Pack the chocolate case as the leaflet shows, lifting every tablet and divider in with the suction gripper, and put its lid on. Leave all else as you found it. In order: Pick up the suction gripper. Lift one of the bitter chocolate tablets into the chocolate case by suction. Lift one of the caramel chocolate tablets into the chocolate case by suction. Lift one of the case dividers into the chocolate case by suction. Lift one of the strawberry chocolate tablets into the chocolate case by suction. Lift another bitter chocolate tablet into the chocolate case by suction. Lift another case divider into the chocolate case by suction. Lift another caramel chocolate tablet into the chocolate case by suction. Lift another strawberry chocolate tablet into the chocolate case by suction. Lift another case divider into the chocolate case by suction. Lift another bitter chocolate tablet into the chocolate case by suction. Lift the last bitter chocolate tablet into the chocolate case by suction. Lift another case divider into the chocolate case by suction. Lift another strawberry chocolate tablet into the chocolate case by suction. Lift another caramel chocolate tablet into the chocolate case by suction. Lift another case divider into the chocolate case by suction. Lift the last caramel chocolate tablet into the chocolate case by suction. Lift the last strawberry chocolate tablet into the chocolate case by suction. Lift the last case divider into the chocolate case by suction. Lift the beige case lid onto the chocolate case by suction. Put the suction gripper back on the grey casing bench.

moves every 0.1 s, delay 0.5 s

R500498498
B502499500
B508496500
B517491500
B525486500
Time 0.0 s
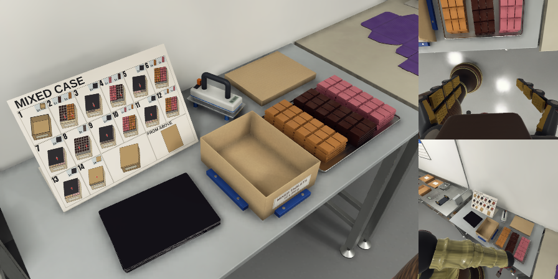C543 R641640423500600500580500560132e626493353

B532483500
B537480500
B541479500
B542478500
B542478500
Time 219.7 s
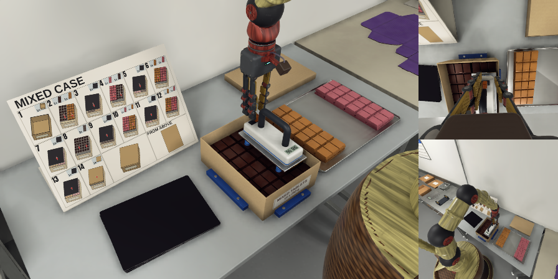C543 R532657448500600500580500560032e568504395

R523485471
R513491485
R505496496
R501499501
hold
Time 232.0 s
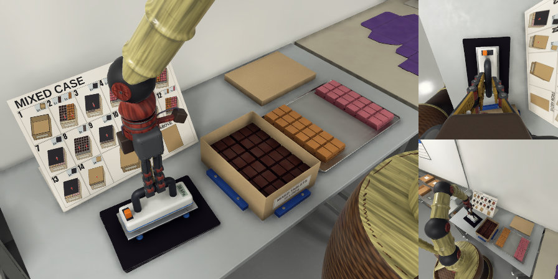C543 R469659384500600500451500587017e535511363

R518445497500507501500
R529444498500516500500
R536452501500524499500
R542465510500530499500
R543475520500533500500
R545484527500534500500
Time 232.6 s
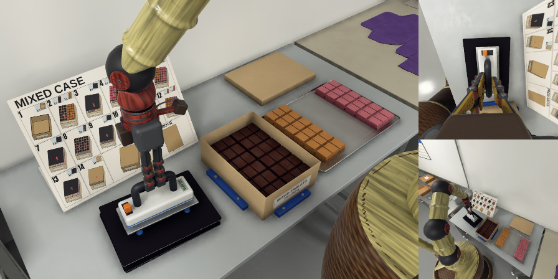C543 R470652384500600500452500588017e540505362

R544488530500534499500
R544490530501534500500
R544490530503534500500
R544491530504534500500
R543492531504533500500
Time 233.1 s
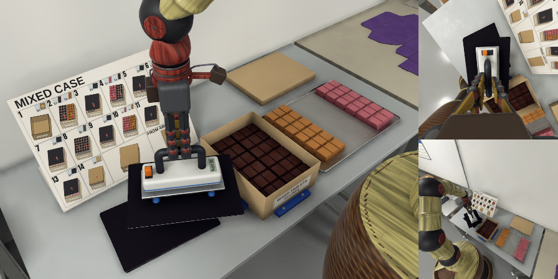C543 R488631387499600500492500600017e560491359

R542493532504532500500
R542495533504528500500
R541499532503520499500
R537503529504511499500
R526507518504504499500
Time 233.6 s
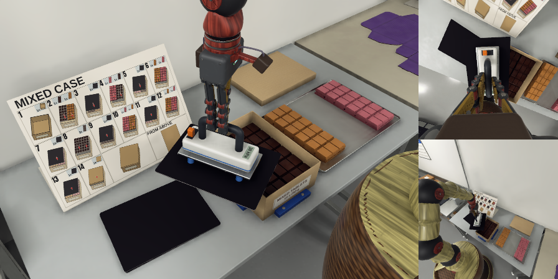C543 R511627404499600503554498584017e577485361

R515508508504501499500
R507505502
R502501500
R501499500
hold
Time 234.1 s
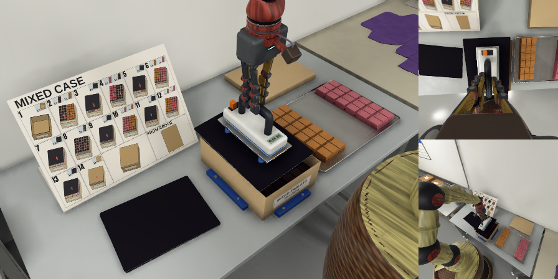C543 R530628419501600509580494560017e583484363

hold
hold
hold
R502501500
R502505500
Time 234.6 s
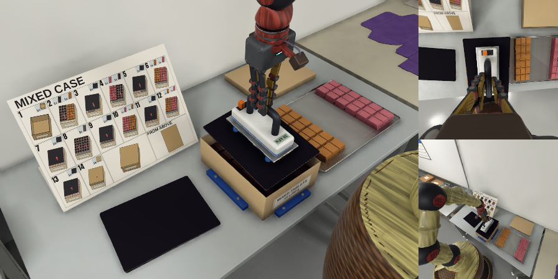C543 R532631420502599512580491559017e583485363

R501508499
R501506497
R501504494
R501503492499500500500
R501507497497500500500
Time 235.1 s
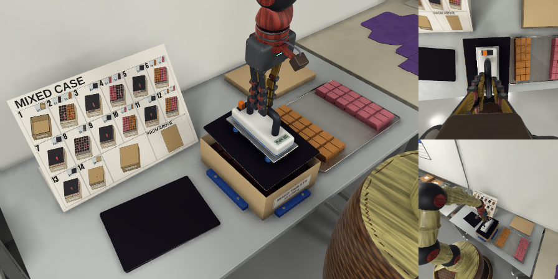C543 R532632420502599512580492559017e582485364

R502514504494500501500
R503521508492500502500
R504523509492500502500
R504518508494500501500
R503511506
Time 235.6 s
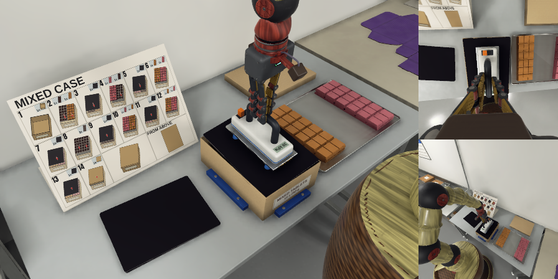C543 R532637418502599511580492560017e580487366

R502503503
hold
R502500500
hold
hold
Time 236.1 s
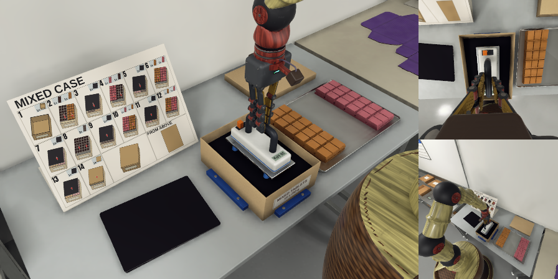C543 R533647423500600499580501560017e574493377

R501497500500500500500
hold
hold
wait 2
R502499500500500500515
hold
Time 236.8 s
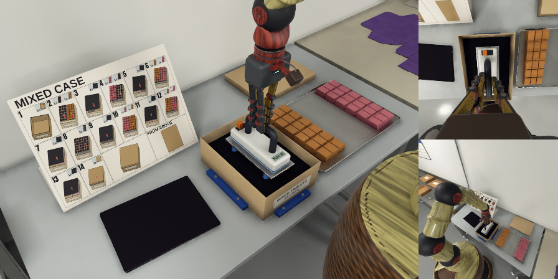C543 R532647423500600499580501560017e574493377

hold
hold
hold
hold
hold
hold
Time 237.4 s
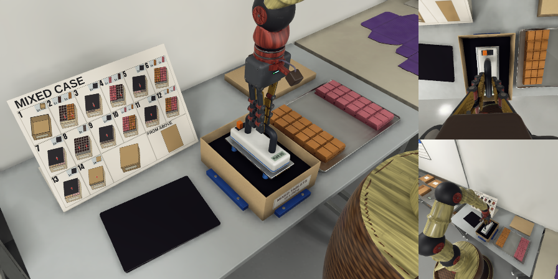C543 R532647423500600499580501560017e574493378

R500500502
R492504512
R483510524501500500500
R476515533
R476517533
R482514528
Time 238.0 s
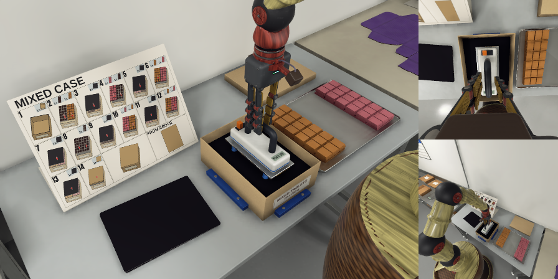C543 R532647423500600499580500560032e574493378

R491509520
R500503511
R505499506
R508498504
R507499504
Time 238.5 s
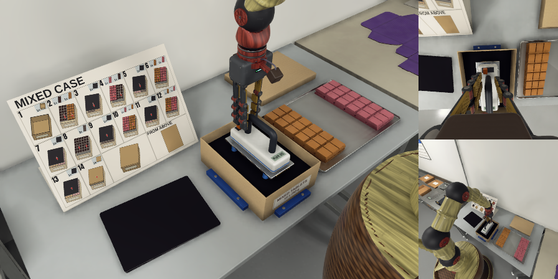C543 R522654436501600499580500560032e564503389

R502498500
R498496495
R499493487
R505490479
R516484470
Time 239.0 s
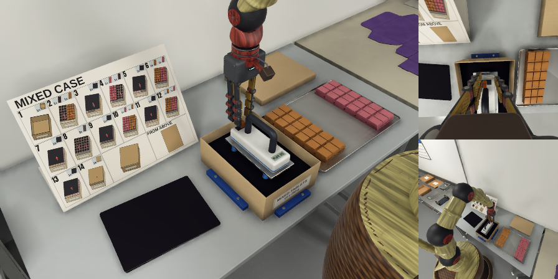C543 R522656441500600500580500560032e564504392

R525480464
R528481465
R523485471
R513492485
R504496496
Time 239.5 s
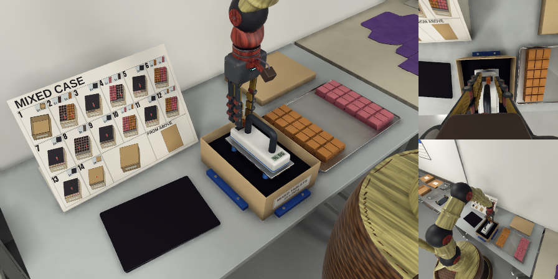C543 R523655437500600500580500560032e565502388

hold
hold
R502499499
hold
hold
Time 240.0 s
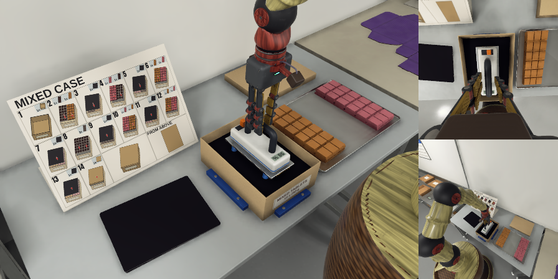C543 R533647422499600501580500560032e574493377

R502498499
R502499499
hold
hold
hold
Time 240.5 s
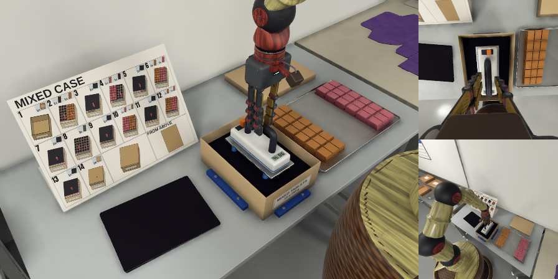C543 R533647422500600500580500560032e574493377

R502498500500500500477
hold
hold
hold
hold
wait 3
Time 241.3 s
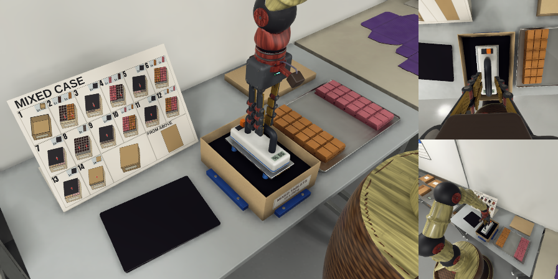C543 R533647422500600500580500560032e574493377

hold
hold
R502496500
R502488500
R504477504
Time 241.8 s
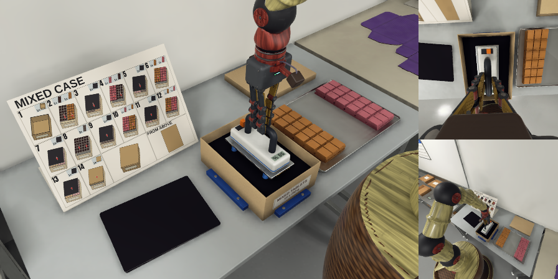C543 R533647422500600500580500560017e574493377

R513467514
R523464525
R532472536
R536484543
R538495545
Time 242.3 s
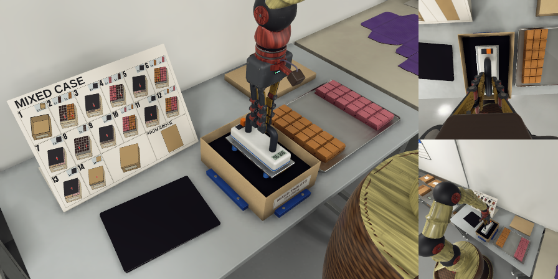C543 R533645422500600500580500560017e575492376

R539499544
R541502541501499500500
R543504539
R545505537
R546507536
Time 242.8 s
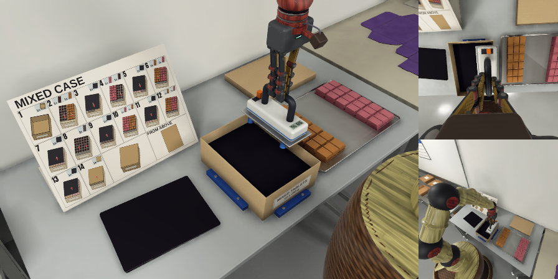C543 R548633440500600499580501560017e585488378

R546509535
R546511534
R547513531
R548514529
R548514527
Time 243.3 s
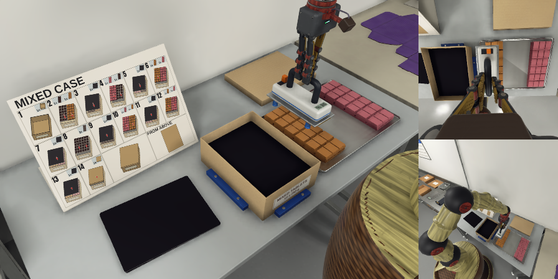C543 R569637460499600499579501561017e591493390

R547515526
R545515524501499499500
R540514521
R531509516
R520506509
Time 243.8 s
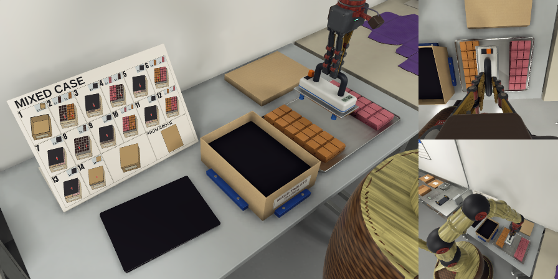C543 R593644476499600499579501561017e600500404

R509502503
R502500499
hold
hold
hold
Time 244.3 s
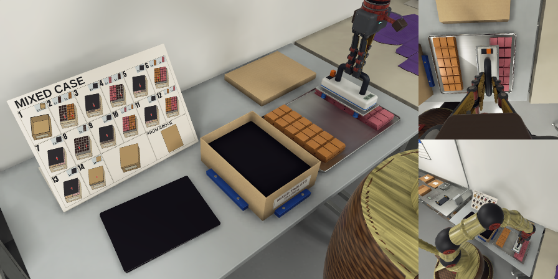C543 R610651486500600500579501562017e608506412

hold
hold
hold
R498496499
R497496499
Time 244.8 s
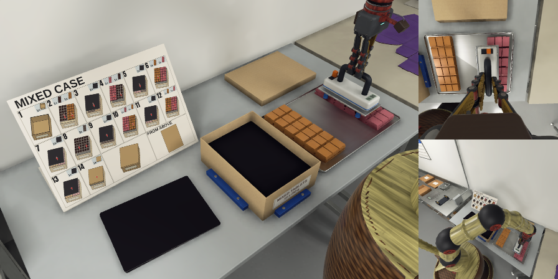C543 R611652487500600500579500562017e609508413

hold
hold
hold
R508497504500501500500
R516498511500502500500
R521500516
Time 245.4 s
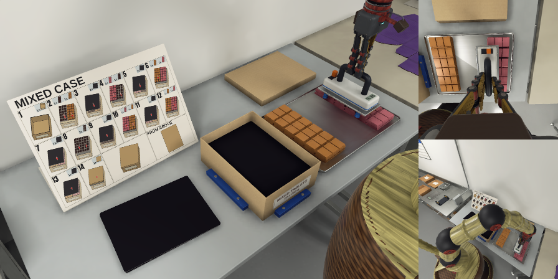C543 R611652487500600500579500562017e609508413

R520503515
R513506509501501500500
R504507502
hold
R499499497
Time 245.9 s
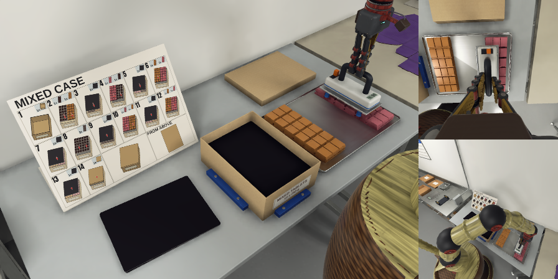C543 R615652490500600500580500560017e611510416

hold
hold
R500497499
hold
hold
